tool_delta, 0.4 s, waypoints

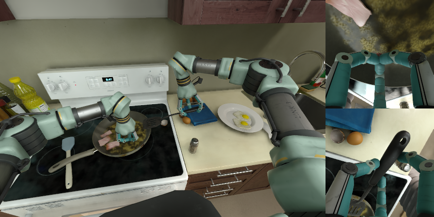R 140 415 489, 30 95 -5, 3 -6 -100, 44, tips 0 -8 145, 33 24 147, -32 24 148. L -172 543 393, 0 100 1, -7 -1 100, 0, tips 0 7 133, 5 -4 133, -6 -3 133. Base. Head -15 40. Camera 649, 0 65 76, 100 0 0

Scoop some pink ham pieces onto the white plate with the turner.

R451433515511502469485t500523486i499483498m502482498 L499508471500500500500t500494496i492506493m508505493 B500500500 E500500
